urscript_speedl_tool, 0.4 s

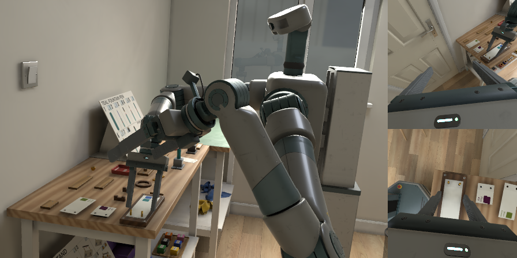R -133 535 1233, -7 93 -35, -98 0 19, 70. L -109 261 882, -69 59 40, 59 15 79, 128. Base. Camera 1349, 1 22 98, 100 -7 0

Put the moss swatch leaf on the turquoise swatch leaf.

speedl(in_tool([0.012, 0.008, -0.031, 0.00, 0.00, 0.00]), a=5) # right
rq_move(115) # right
speedl(in_tool([0.000, 0.000, 0.000, 0.00, 0.00, 0.00]), a=5) # left
rq_move(0) # left
set_base([0.000, 0.000, 0.000])
